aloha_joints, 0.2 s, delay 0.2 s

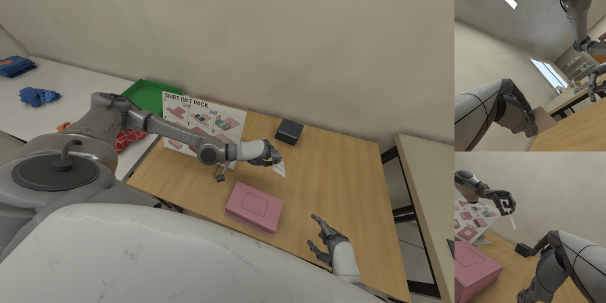R joints 14 76 -104 130 -87 -71 137, 279 -221 133, 54 35 -77, 79 12 60, 52, tips 11 4 134, 16 97 136, 7 47 80, -11 44 72. L joints 49 55 -85 120 -88 -20 143, 425 -38 244, 30 -71 -64, -20 61 -77, 0, tips 19 -45 122, 20 -56 124, 7 -49 68, -11 -47 60. Torso joints 820. Base. Head 21 56. Camera 119 25 706, 52 20 -83, 36 -93 0
[0.855, 0.959, -1.483, 2.096, -1.538, -0.345, 2.491, 0.00, 0.019, -0.045, 0.122, 0.020, -0.056, 0.124, 0.007, -0.049, 0.068, -0.011, -0.047, 0.060, 0.244, 1.331, -1.817, 2.273, -1.513, -1.232, 2.389, 0.50, 0.011, 0.004, 0.134, 0.016, 0.097, 0.136, 0.007, 0.047, 0.080, -0.011, 0.044, 0.072, 0.820, 0.000, 0.000, 0.000, 0.365, 0.980]

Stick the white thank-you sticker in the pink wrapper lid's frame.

[1.190, 0.875, -1.959, 1.998, -2.003, -0.580, 3.010, 0.00, 0.019, -0.052, 0.118, 0.021, -0.047, 0.118, 0.007, -0.048, 0.068, -0.011, -0.046, 0.060, 0.244, 1.330, -1.816, 2.272, -1.513, -1.233, 2.389, 0.50, 0.011, 0.004, 0.134, 0.016, 0.096, 0.136, 0.007, 0.047, 0.080, -0.011, 0.044, 0.072, 0.820, 0.000, 0.000, 0.000, 0.365, 0.979]
